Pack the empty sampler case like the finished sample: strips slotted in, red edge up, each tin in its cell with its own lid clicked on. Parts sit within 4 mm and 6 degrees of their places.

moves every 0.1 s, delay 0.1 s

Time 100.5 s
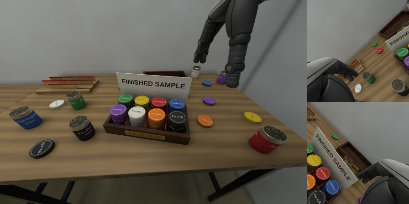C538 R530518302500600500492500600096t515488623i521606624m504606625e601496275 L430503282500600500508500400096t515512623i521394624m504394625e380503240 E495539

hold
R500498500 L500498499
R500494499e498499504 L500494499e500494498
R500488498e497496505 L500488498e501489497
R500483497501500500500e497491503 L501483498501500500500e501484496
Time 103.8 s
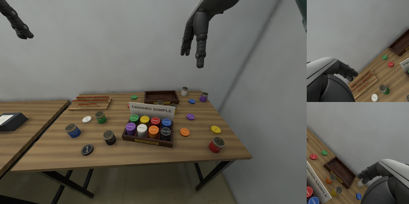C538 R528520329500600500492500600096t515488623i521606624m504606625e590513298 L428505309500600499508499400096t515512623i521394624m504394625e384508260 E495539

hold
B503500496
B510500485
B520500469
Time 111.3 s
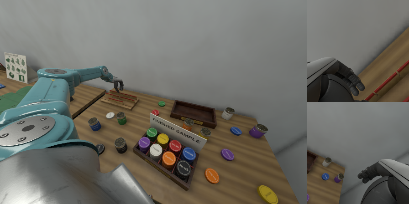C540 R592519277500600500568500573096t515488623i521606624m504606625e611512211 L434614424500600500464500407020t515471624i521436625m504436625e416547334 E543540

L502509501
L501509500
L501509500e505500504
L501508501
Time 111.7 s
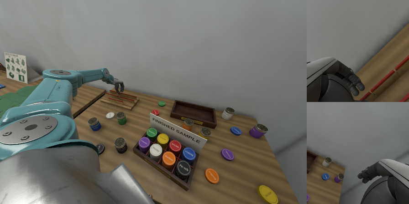C540 R592519277500600500568500573096t515488623i521606624m504606625e611512211 L434618425500600500464500407020t515471624i521436625m504436625e417548335 E543540

L501508501t500496500i500502500m500502500
L499510500t500494500i500504500m500504500
L500508500t500494500m500504500
L500505500t500495500i500504500m500504500
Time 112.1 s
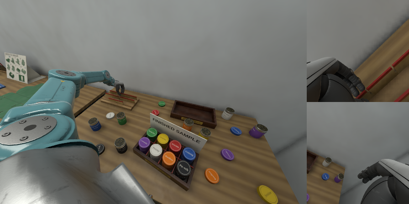C540 R592519277500600500568500573096t515488623i521606624m504606625e611512211 L434622425500600500464500407013t515467625i521439625m504439625e419549336 E543540

Lt500495500i500504500m500504500
Lt500495500i500504500m500504500
Lt500495500i500504500m500504500
Lt500495500i500504500m500504500
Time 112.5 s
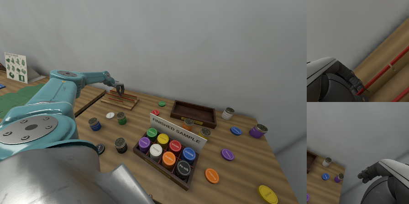C540 R592519277500600500568500573096t515488623i521606624m504606625e611512211 L434622425500600500464500407003t515461625i521443625m504443625e419550336 E543540

Lt500499500i500505500m500505500
Lt500496498i500501499m500500499
L500500500t501490496i500504498m500501498
L500495500t502484494i499506497m500502498
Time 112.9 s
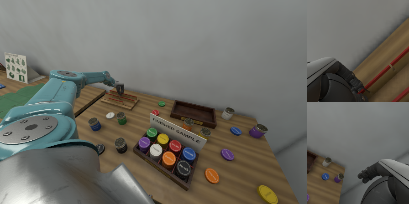C540 R592519277500600500568500573096t515488623i521606624m504606625e611512211 L434622425500600500464500407000t515460624i521445625m504445625e419550336 E543540

L500490500i499508497m500504498
L500486500
L500487500t501488496
L500487500
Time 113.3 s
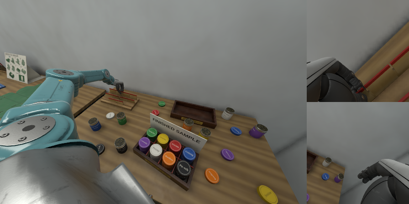C540 R592519277500600500568500573096t515488623i521606624m504606625e611512211 L434618425500600500464500407000t515458624i521445625m504445625e418548336 E543540

L500488500
L500492500
hold
hold
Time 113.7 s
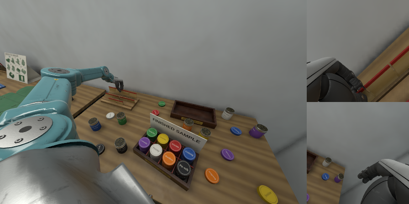C540 R592519277500600500568500573096t515488623i521606624m504606625e611512211 L434614425500600500464500407000t515458624i521445625m504445625e416546335 E543540

hold
L506492498
L514484495
L528483489
L541487485501500499500
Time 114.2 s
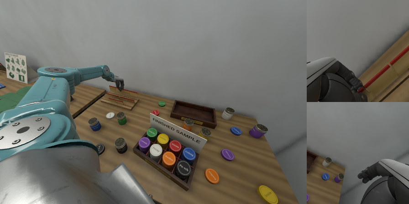C540 R592519277500600500568500573096t515488623i521606624m504606625e611512211 L438610423500600500464500407000t515458624i521445625m504445625e414544333 E543540

L549493483
L551497482501500499500
L552498482
L551498481501500499500
